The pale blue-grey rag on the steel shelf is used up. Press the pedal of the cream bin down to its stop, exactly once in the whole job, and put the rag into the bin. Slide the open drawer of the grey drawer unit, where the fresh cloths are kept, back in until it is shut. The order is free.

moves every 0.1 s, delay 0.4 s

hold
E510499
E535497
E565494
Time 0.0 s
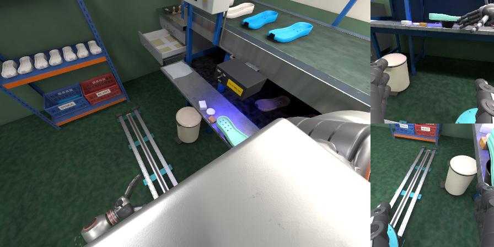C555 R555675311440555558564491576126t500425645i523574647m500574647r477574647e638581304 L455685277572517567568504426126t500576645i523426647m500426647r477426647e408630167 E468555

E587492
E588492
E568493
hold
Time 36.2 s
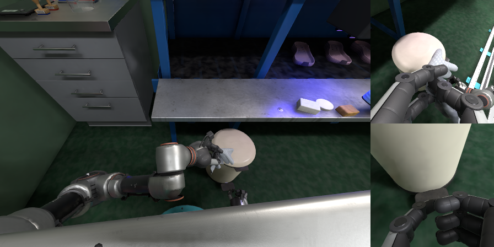C553 R576732297503567574600498498000t500500645i523511608m500512608r477511608e620628228 L531627310568563537553492416000t500503641i523512640m500488649r477507641e419631275 E494553

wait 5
R500511507499501501500
R500523514
R500527515499501501500
R501526514
R501525512
R501523509
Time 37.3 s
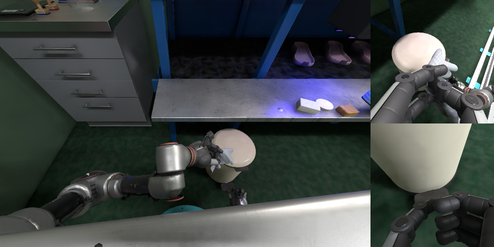C553 R576735299503567574600499497000t500500645i523511608m500512608r477511608e619629229 L531627310568563537553492416000t500503641i523512640m500488649r477507641e419631275 E494553

R501519506
R500515502
R500512501
R500510500
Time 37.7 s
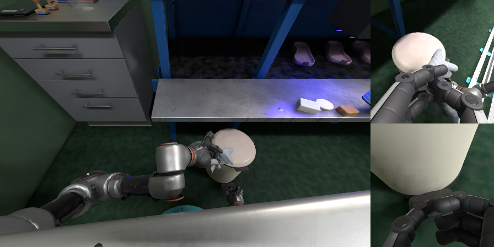C553 R576748305503567574600500497000t500500645i523511608m500512608r477511608e608636239 L531627309568564537553492416000t500503641i523512640m500488649r477507641e419631275 E494553

R502513499
R502516499t500498501
R503516499t500497502
R503516499
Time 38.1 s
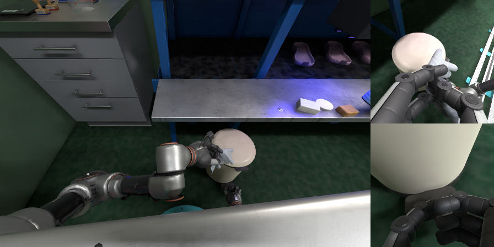C552 R576752306503567574600500497000t500502644i523511608m500512608r477511608e604639243 L532627310568563537553492416000t500503641i523512640m500488649r477507641e419632275 E494553

R503516499t500496503
R502515499
R502511499
Rt500496503
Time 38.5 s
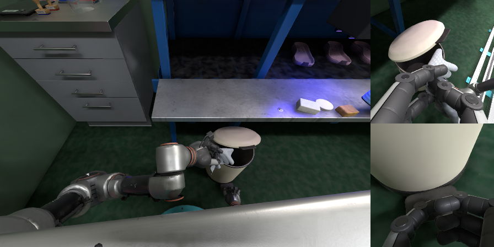C552 R576756306502567574600500497000t500502643i523511608m500512608r477511608e600640245 L532627310568563537553492416000t500503641i523512640m500488649r477507641e419632275 E494553

hold
Rt500495504
hold
hold
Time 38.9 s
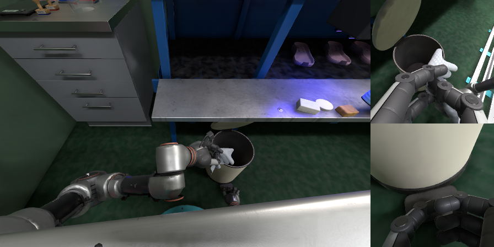C552 R576759307503567575600500497000t500502643i523511608m500512608r477511608e595642248 L532627310568563537553492416000t500503641i523512640m500488649r477507641e420632275 E494553

Rt500494504
Rt500494505
hold
Rt500493505
